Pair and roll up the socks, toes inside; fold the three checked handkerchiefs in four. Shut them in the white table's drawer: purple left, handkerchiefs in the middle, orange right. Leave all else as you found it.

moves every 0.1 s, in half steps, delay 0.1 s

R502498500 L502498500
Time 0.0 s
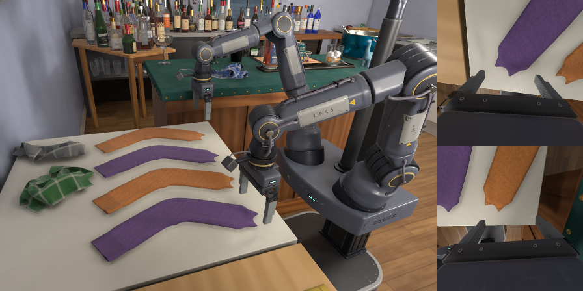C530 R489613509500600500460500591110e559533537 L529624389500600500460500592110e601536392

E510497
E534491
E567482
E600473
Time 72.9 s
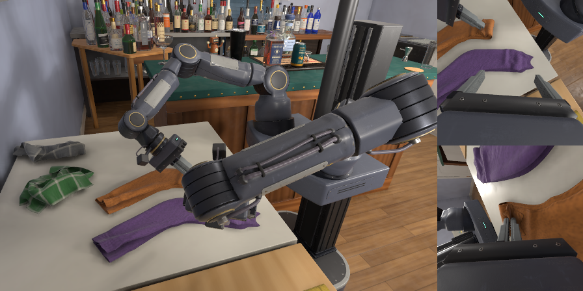C530 R489627424576565489436576509003e475558496 L507609369512574566598500482110e571540351

hold
R504496501
R502498501
hold
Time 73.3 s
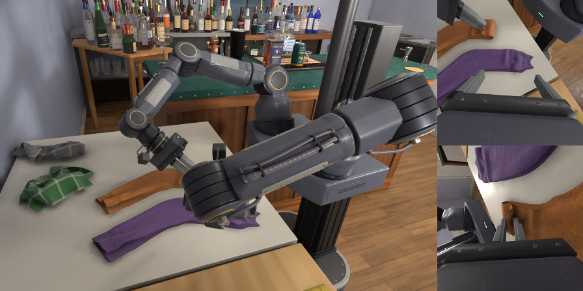C530 R489626423576565489436576509015e475558496 L507609369512574566598500482110e571540351

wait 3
R497498503
R491496503
R486496504
R482492504500500500504
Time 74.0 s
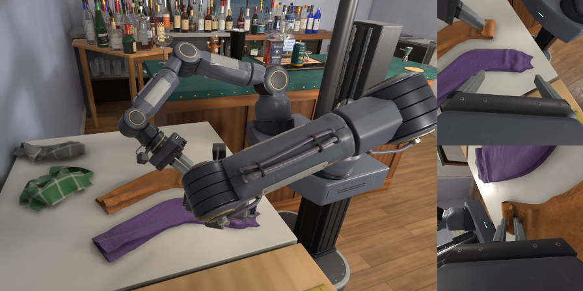C530 R488626424576565489436576509015e475558496 L507609369512574566598500482110e571540351

R476486509501500509500
R473482510502500518508
R480480510502500524500
R485478508503500528504
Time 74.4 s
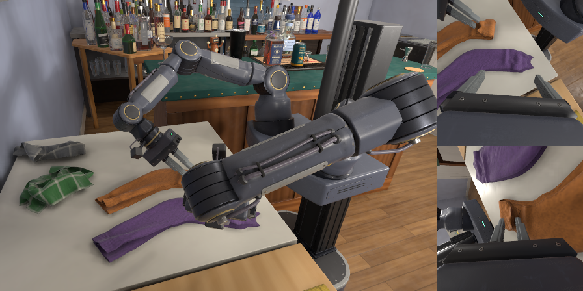C530 R483623425570571490430571510023e476553497 L507609369512574566598500482110e571540351

R496478505504500531500
R504482501504500531504
R510486501504500531500
R513486500506500534504
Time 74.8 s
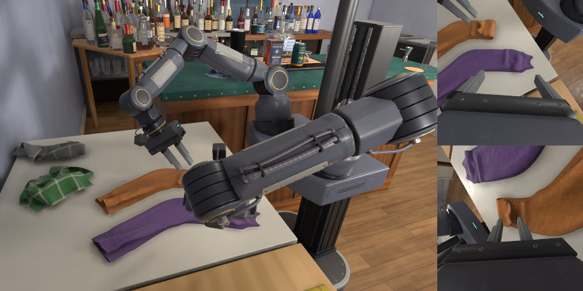C530 R482619425552585492416553512031e481540498 L507609369512574566598500482110e571540351

R515486499506500534500
R515488499504500533504
R515492501504500533500
R515494501504500531504
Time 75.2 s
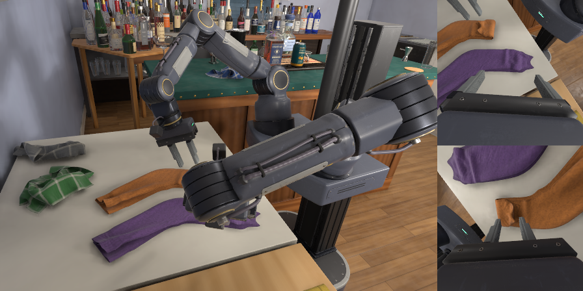C530 R485617425530595495406530513039e489529497 L507609369512574566598500482110e571540351

R515496501504500533500
R515498501504500533504
R515500501504500531500
R517502499506500532503
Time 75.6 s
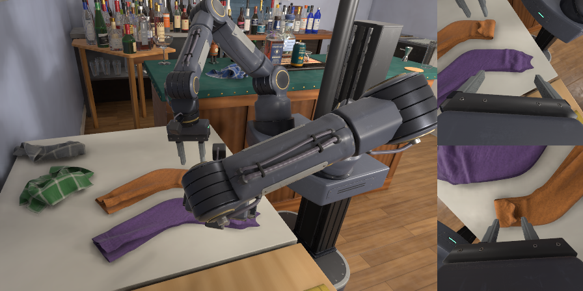C530 R488616424506600499401506514047e497520493 L507609369512574566598500482110e571540351

R517502499506500534500
R517502499504500533504e539480471
R516506501504500533500
R516506501504500531500
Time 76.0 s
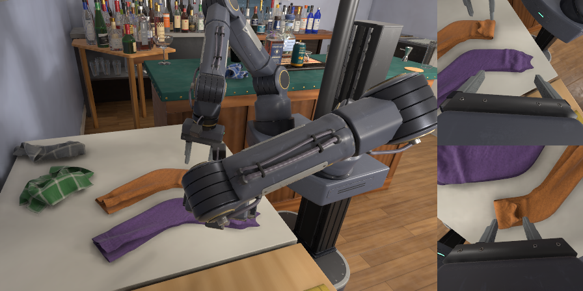C530 R491617424482598502403482514054e506515487 L507610369512574566598500482110e571540351

R515506501504500525500
R511504499502500518500
R506502502
hold
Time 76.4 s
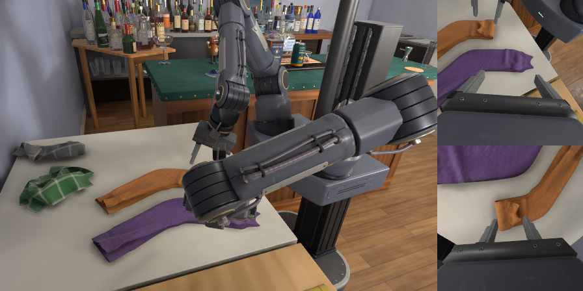C530 R494619423466594505407466513054e512514481 L507609368512574566598500482110e571540351

hold
hold
R506510500498500493497
R510522501498500487491
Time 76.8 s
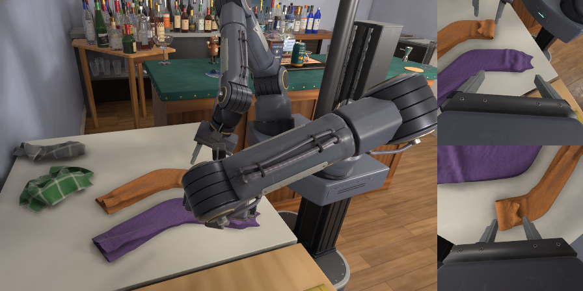C530 R494619424467594505407466513054e511514481 L507609369512574566598500482110e571540351

R508528501498500482500
R508530501498500482490
R506526502497500489500
R503520503
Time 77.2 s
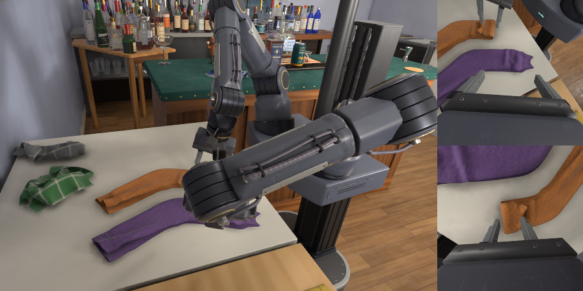C530 R495625423477597503404477514044e507517481 L507610369512574566598500482110e571540351

R501516503
R499516502
R497512503
R497508503500500500497
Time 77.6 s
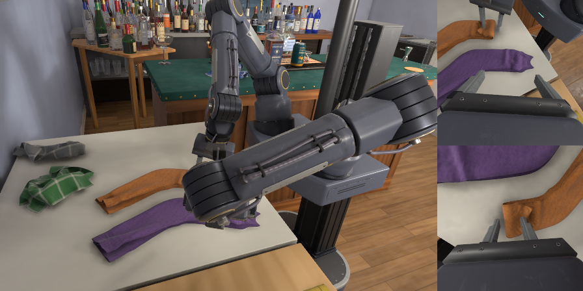C530 R496629423479598503403479514044e506519480 L507610369512574566598500482110e571540351

hold
hold
hold
hold
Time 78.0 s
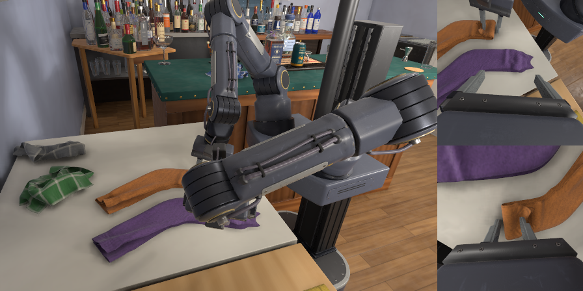C530 R495630423479598503403479514041e506519480 L507610369512574566598500482110e571540351

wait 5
R499500502500500500494
R497500503500500500489
R495498503
R495498503500500500491
R495498503
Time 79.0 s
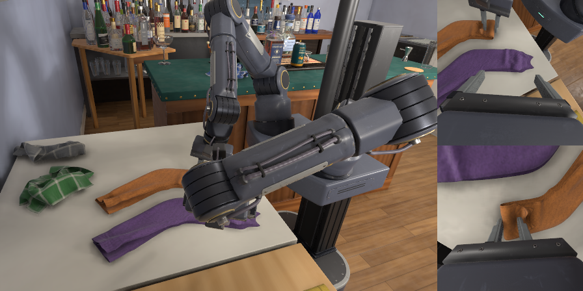C530 R494630423479598503403479514024e505520480 L507610369512574566598500482110e571540351

R495498503500500500492
R495498503
R497498503498500499494
R497498503
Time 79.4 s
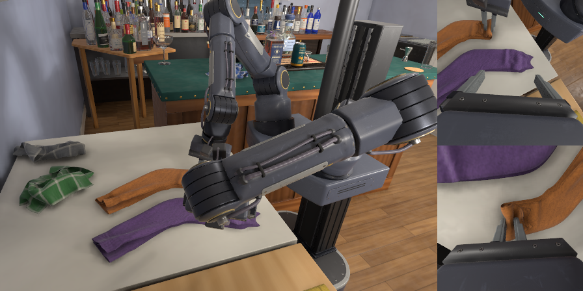C530 R493630424479598503403479514011e505520480 L507610369512574566598500482110e571540351

R497500503500500500497
R495500503
R494498504
R494498504
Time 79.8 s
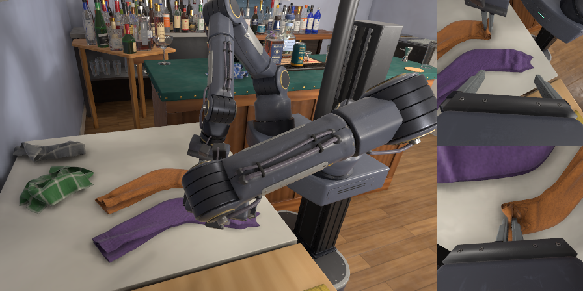C530 R492630424479598503403479514007e504520481 L507610369512574566598500482110e571540351

R497500503
hold
hold
R499498502
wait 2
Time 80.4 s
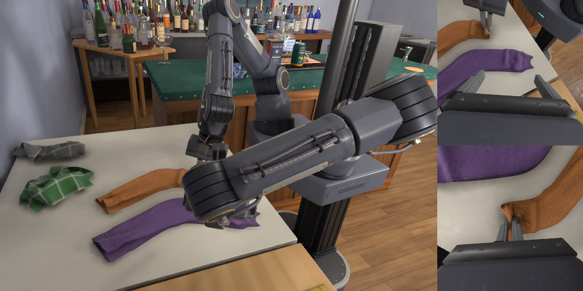C530 R491630424479598503403479514007e504520481 L507610369512574566598500482110e571540351

R501500503
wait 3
R501494503498500493500
R501488503498500487500
R499482502497500478500
R497478501494500473500
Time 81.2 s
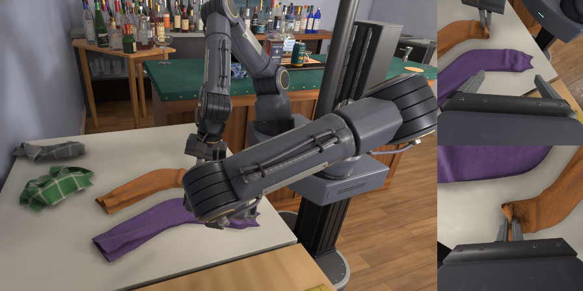C530 R491628424486599502402486514007e501521485 L507610369512574566598500482110e571540351

R497480503495500471500
R497482503495500471500
R495484503495500471500
R492484504495500471500
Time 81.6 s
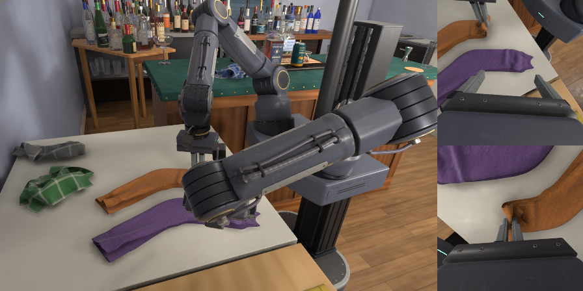C530 R490624424508600499401508514007e493525492 L507610369512574566598500482110e571540351

R491486503495500471500
R489490503497500472500
R488494504498500470500
R488496504496500469500
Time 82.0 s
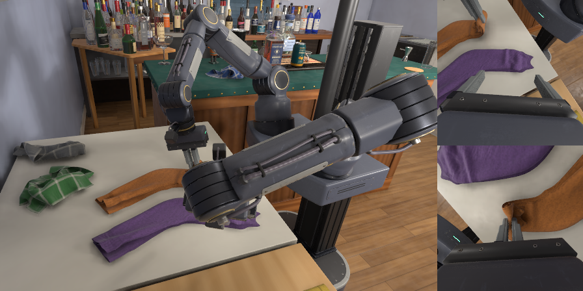C530 R488622424529596496405529513007e486532496 L507610369512574566598500482110e571540351

R485498506495500471500
R486498504495500471500
R484500503495500471500
R484500503497500472500
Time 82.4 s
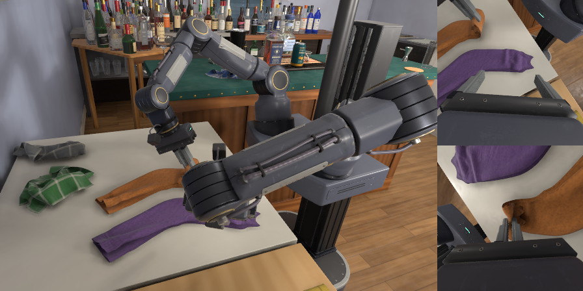C530 R485621425547588493413548512007e481540498 L507609369512574566598500482110e571540351

R485502506497500472500
R487506506495500471500
R488514504495500471500
R488520504496500473500
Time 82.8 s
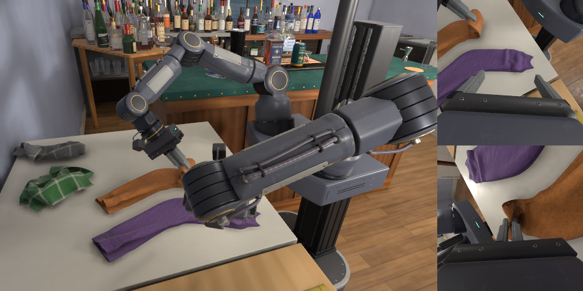C530 R481622426567573490427568510007e476554496 L507609369512574566598500482110e571540351

R491518503496500480500
R495512503498500487500
R499506502500500494500
hold
